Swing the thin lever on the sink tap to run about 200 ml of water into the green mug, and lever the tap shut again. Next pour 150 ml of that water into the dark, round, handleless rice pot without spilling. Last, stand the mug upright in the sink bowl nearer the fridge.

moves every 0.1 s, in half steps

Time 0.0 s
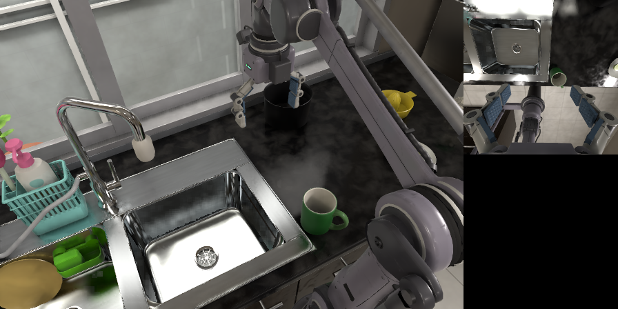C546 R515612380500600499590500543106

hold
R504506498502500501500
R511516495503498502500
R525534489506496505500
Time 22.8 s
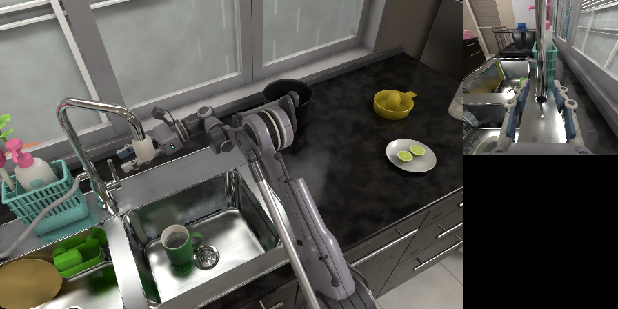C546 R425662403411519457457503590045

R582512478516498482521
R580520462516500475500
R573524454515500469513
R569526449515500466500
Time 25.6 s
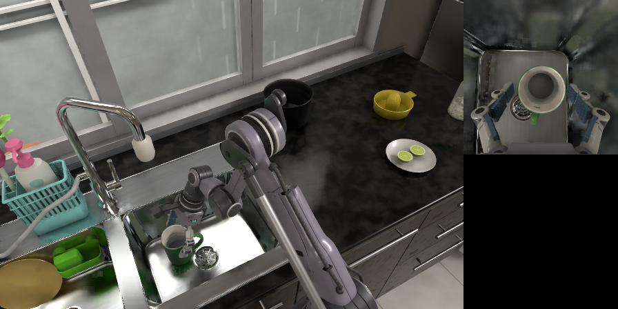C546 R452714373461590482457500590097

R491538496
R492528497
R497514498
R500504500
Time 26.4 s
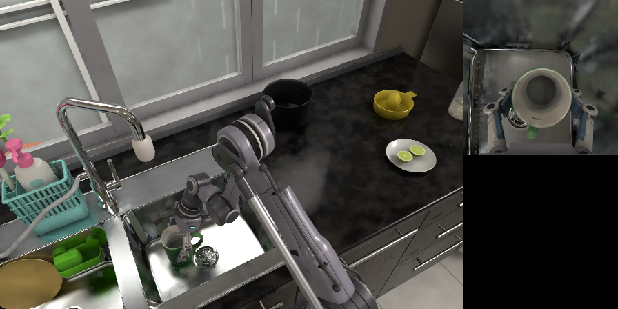C546 R450720373462591481457500590078

R500500500500500500460
R500500500500500500490
R500500500500500500490
R500500500500500500490
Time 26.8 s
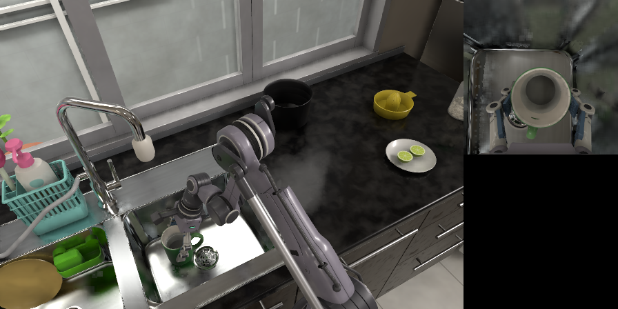C546 R450720373462590481457500590078

hold
hold
hold
hold
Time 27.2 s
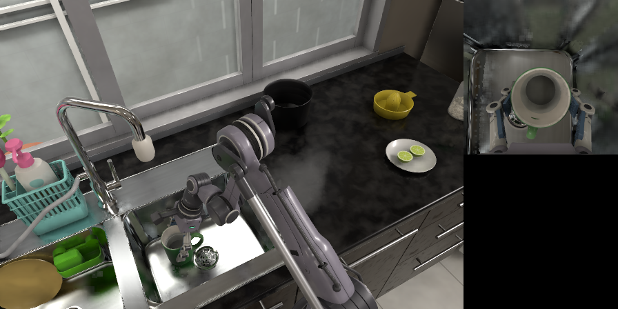C546 R450720373462590481457500590078

hold
hold
hold
R500488500
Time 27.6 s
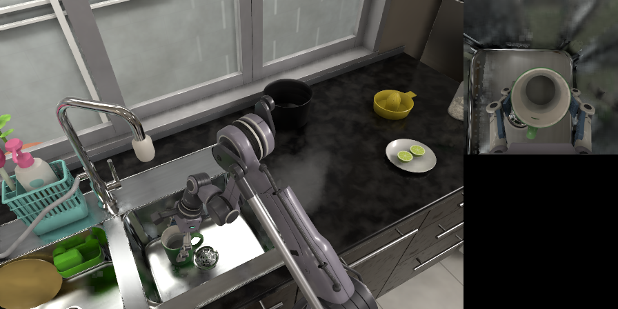C546 R450720373462590481457500590078

R502472501
R509448501
R518426503
R528412506
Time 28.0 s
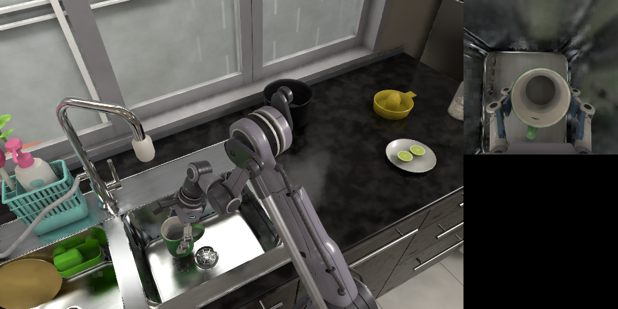C546 R453707373462591481457501590078

R535408506
R540406507
R540404507
R540406509500502500500
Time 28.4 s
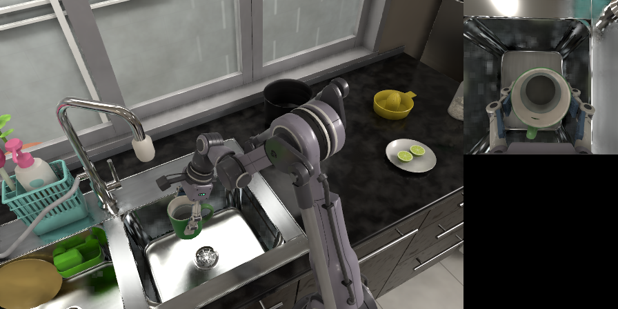C546 R462686375462591481457500590078

R542410513500504500500
R548416525500512500500
R552422538500518500500
R552442548502526501500
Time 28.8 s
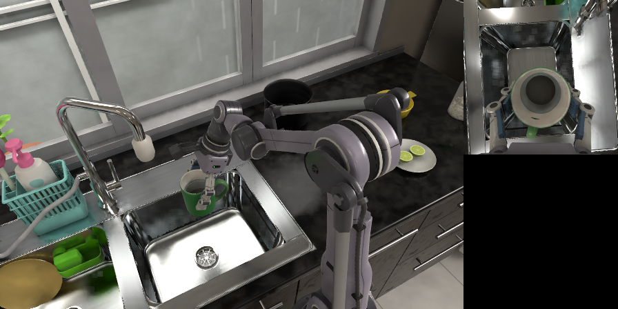C546 R471670380461591485464500593078

R549460555502532501500
R545472560500536500500
R545478560498536499500
R544480559500536500500
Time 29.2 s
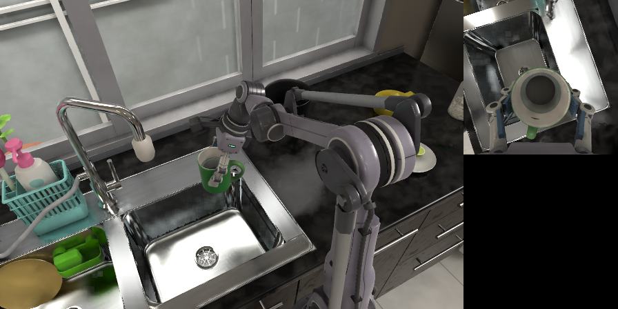C546 R483663394458591497493501600078

R544480559500536500500
R544480559500536500500
R544482559500536500500
R544480562501536498500
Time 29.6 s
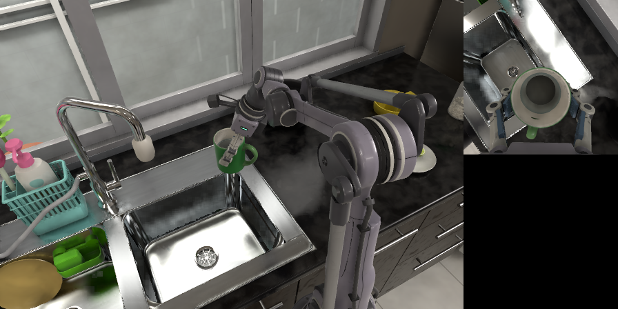C546 R493659407458591508521501598078

R545480560501534498500
R544480559500534500500
R544480559500536500500
R544480559502536501500
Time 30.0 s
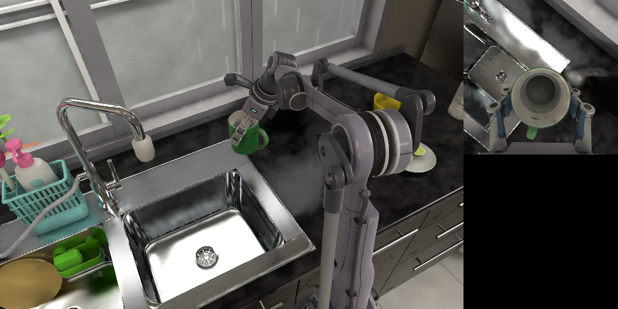C546 R501655418462591518543501590078

R545480560502536501500
R546480558500536500500
R546478558501534498500
R545478560501534498500
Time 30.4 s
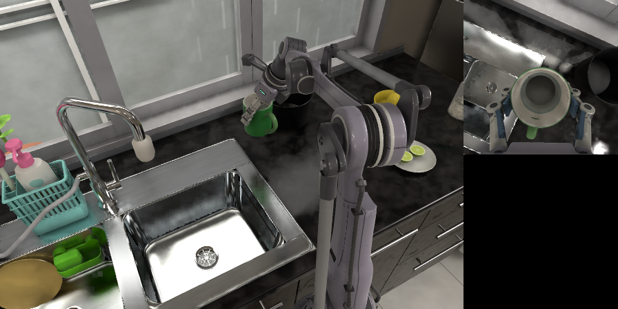C546 R512651431468591528566500575078

R549480565500536497500
R555482570500532493500
R562484577501526488500
R566486580500520483500
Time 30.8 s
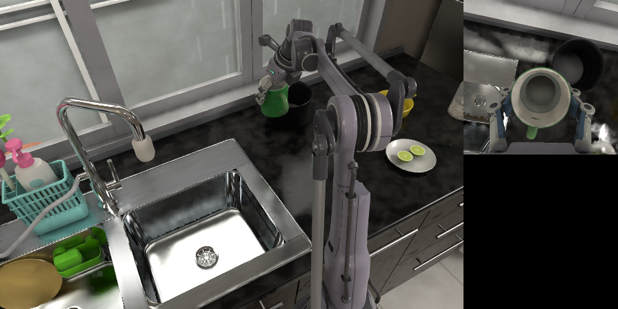C546 R524648447480592534582496557078

R566490580501514478500
R568494579502508474500
R568496579500502473500
R563496573500500473500
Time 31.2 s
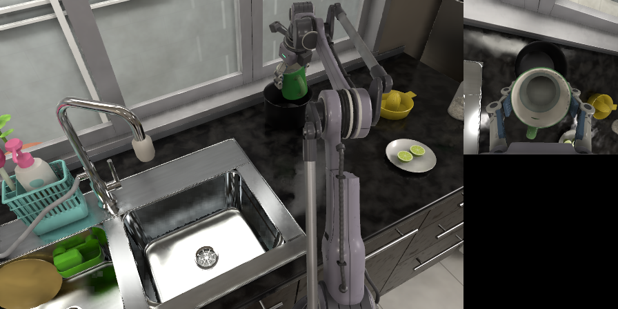C546 R541647467502594534583479552078

R555496564499500474500
R539498545499500482500
R524498528501500488500
R511498513
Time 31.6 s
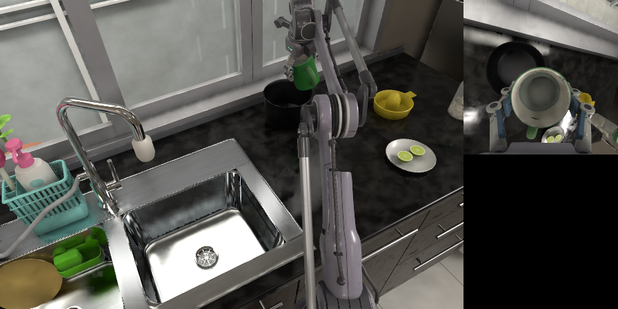C546 R549647476514593534580470551078

hold
hold
hold
hold
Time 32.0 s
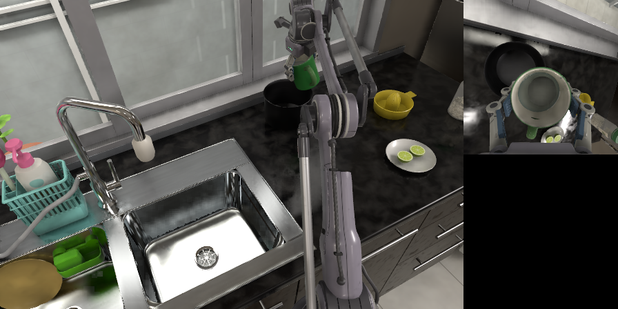C546 R549647476514593534580469551078

R500496500
hold
R500498500498500499500
hold
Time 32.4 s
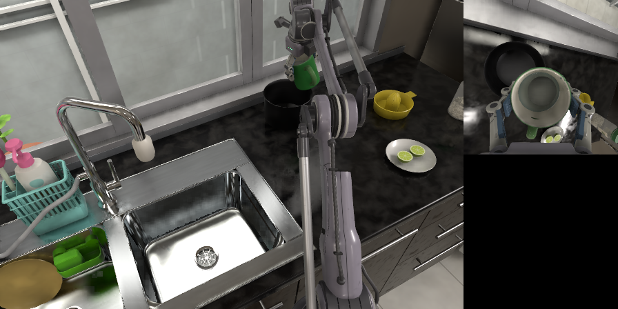C546 R549647476514593534580469552078

hold
hold
hold
hold
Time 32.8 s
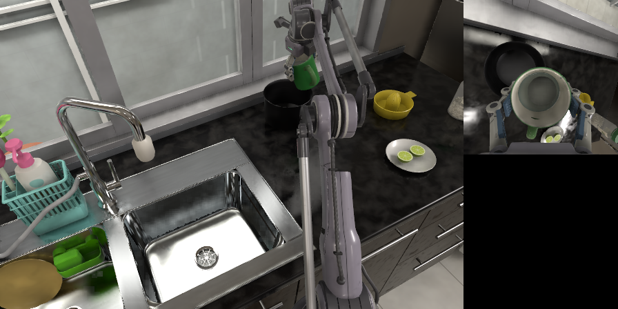C546 R549647476514593533580469552078

hold
hold
R500496497501500491500
R501496496500498483500
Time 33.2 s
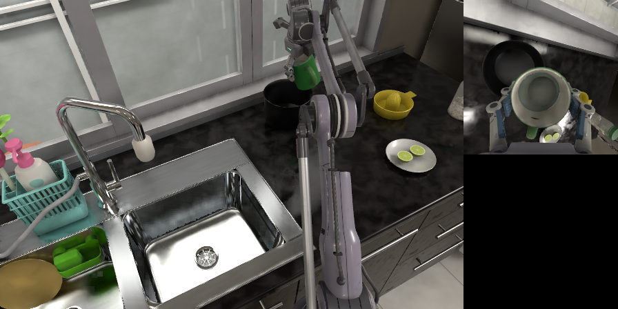C546 R549647475518592534578466552078

R496498495500498480500
R496500495498500479500
R496500495498500479500
R495500496498500479500
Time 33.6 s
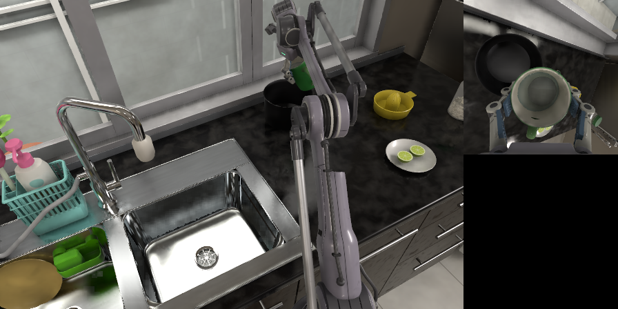C546 R549647475532589533572454553078

R497502498498500479500
R497502498498500479500
R498500499500500483500
R496500499499500487500
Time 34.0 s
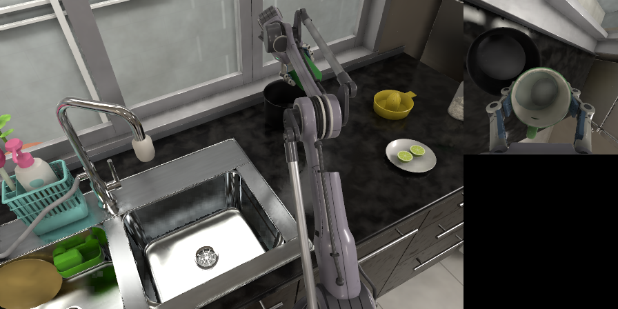C546 R548648474544584532565445553078

R497500500498500489500
R497500500498500489500
R497498500499500487500
R496498499501500488500
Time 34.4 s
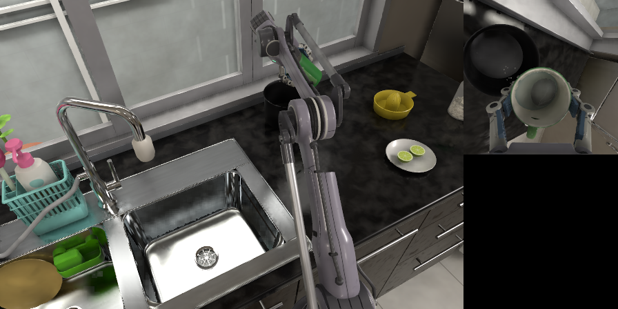C546 R547648475551580532560441553078

R498500499500500490500
R498500499498500489500
R497500500498500489500
R496500499498500489500
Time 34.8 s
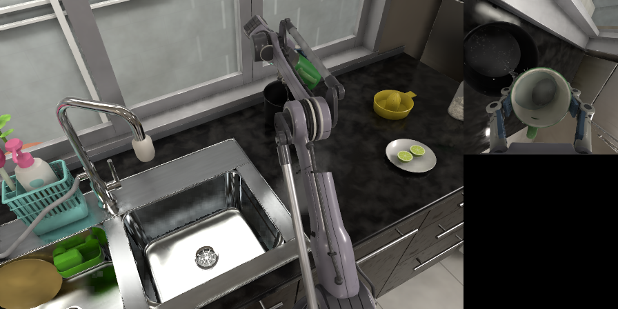C546 R547649475558576531555436554078

R498500499499500487500
R497500500499500487500
R497500500500500490500
R496500499500500490500
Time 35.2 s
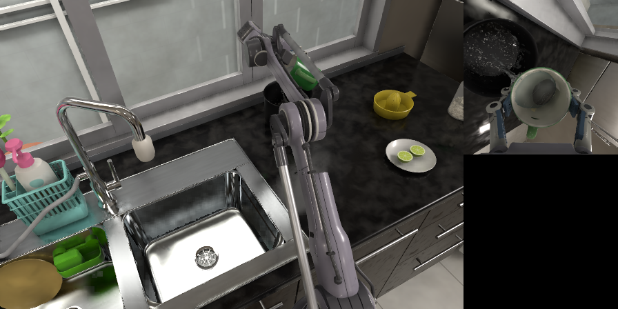C546 R546649475564571531549432554078

R497500498498500489500
R497500500498500489500
R497500500499500487500
R496502499499500487500
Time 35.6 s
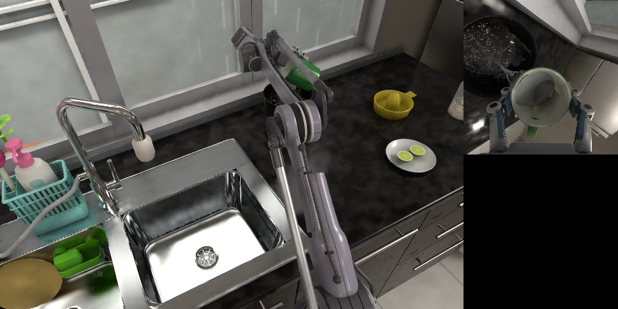C546 R546650474570565530543428555078

R496502499498500489500
R496500499500500490500
R494502501500500490500
R494502501499500487500
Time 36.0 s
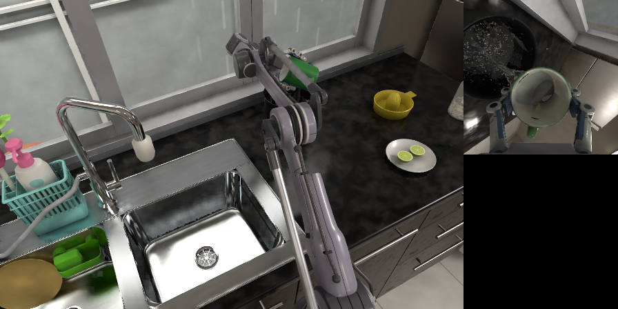C546 R545651475575559530537425555078

R496502499499500487500
R496502499498500489500
R496502499498500489500
R494502501498500489500
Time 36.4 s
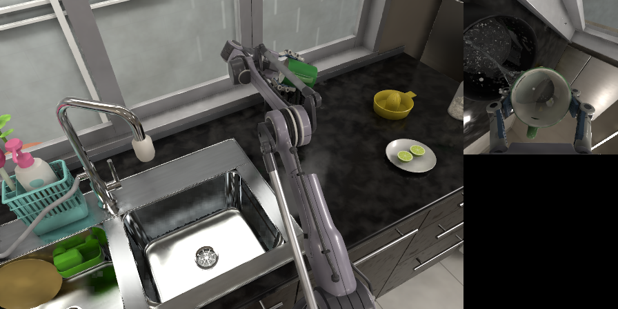C546 R544651475579553530531423556078

R494502501500500490500
R496502499500500490500
R497502500500500493500
hold
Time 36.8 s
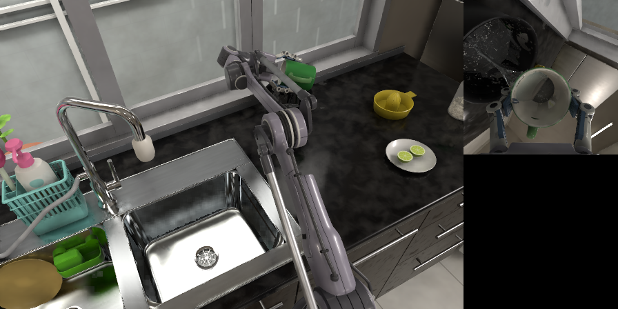C546 R543652475583548530526421556078

hold
hold
hold
hold
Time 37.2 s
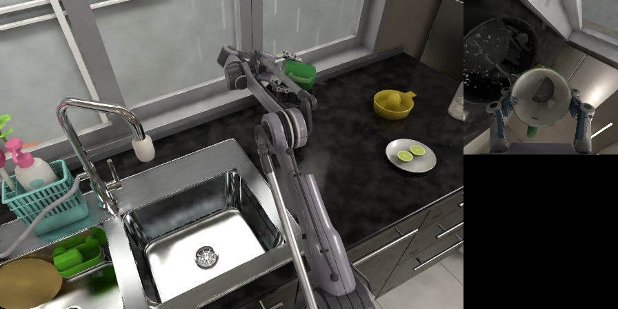C546 R543652475583548530526421556078

hold
hold
hold
hold
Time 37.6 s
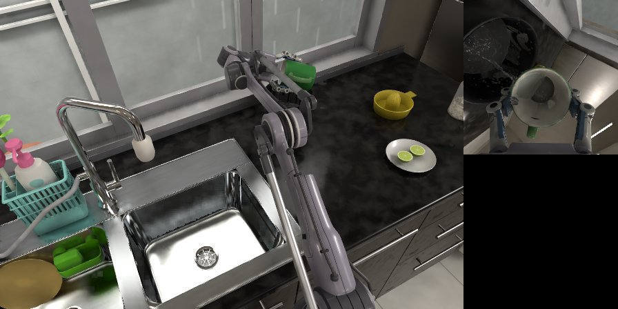C546 R543652475583548530526421556078

R501498498499500504500
R504496498500500510500
R508492499501500518500
R510488500501500526500
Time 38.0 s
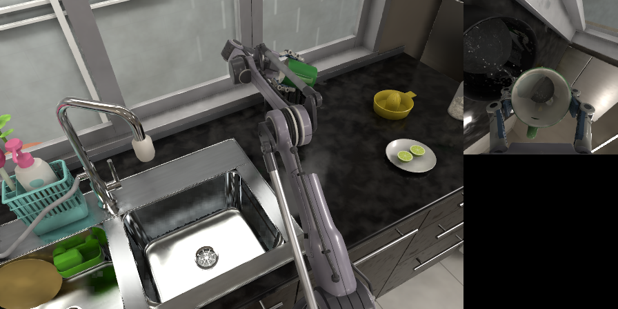C546 R544651475578555530532423555078

R513488499500500530500
R513488499503500534500
R511490498503500534500
R508490499503500534500
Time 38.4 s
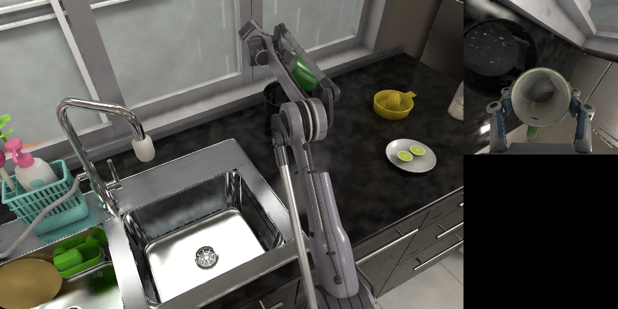C546 R547649474560574531553435554078

R506490499501500536500
R506492499501500536500
R504492501503500534500
R503492500503500534500
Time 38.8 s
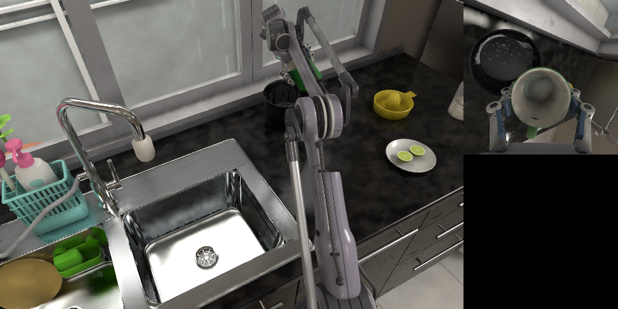C546 R548648474537587532569451553078

R502492497503500534500
R495492489504500535500
R475494467503500534500
R454496444503500534500
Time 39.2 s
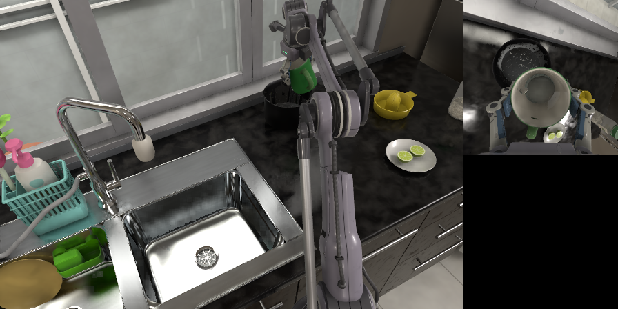C546 R544647470513593535580470552078

R438498428503500534500
R433498422500500534500
R430500419499496532500
R431504418500490527500
